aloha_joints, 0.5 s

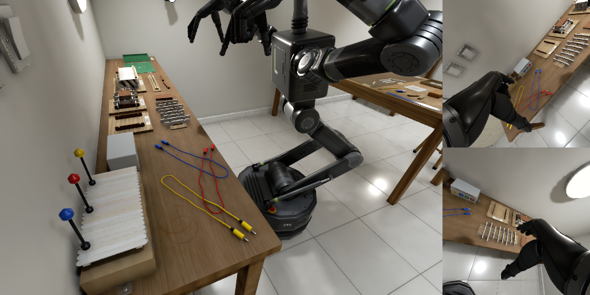R joints 134 7 -80 92 -92 100 -95, 435 69 319, -1 0 -100, 100 0 -1, 96, tips 15 -12 123, 21 106 124, 4 106 125, -13 107 122, -28 104 102. L joints 37 112 16 113 112 -86 27, 349 390 339, -1 0 -100, -100 0 1, 72, tips 15 12 123, 16 -105 124, 6 -44 74, -10 -40 67, -21 -39 60. Torso joints 184. Base. Camera 465 975 450, -9 -82 -57, -100 9 2
[0.640, 1.961, 0.274, 1.970, 1.961, -1.508, 0.473, 0.75, 0.015, 0.012, 0.123, 0.016, -0.105, 0.124, 0.006, -0.044, 0.074, -0.010, -0.040, 0.067, -0.021, -0.039, 0.060, 2.341, 0.120, -1.391, 1.605, -1.598, 1.748, -1.660, 1.00, 0.015, -0.012, 0.123, 0.021, 0.106, 0.124, 0.004, 0.106, 0.125, -0.013, 0.107, 0.122, -0.028, 0.104, 0.102, 0.184, 0.000, 0.000, 0.000]

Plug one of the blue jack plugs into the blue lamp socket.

[0.680, 1.945, 0.264, 1.979, 1.960, -1.532, 0.475, 0.75, 0.015, 0.012, 0.123, 0.016, -0.106, 0.124, 0.006, -0.044, 0.074, -0.010, -0.040, 0.066, -0.021, -0.039, 0.060, 2.353, 0.116, -1.383, 1.618, -1.590, 1.756, -1.644, 1.00, 0.015, -0.012, 0.123, 0.021, 0.106, 0.124, 0.004, 0.106, 0.125, -0.013, 0.107, 0.122, -0.028, 0.104, 0.102, 0.185, 0.064, -0.010, -0.008]
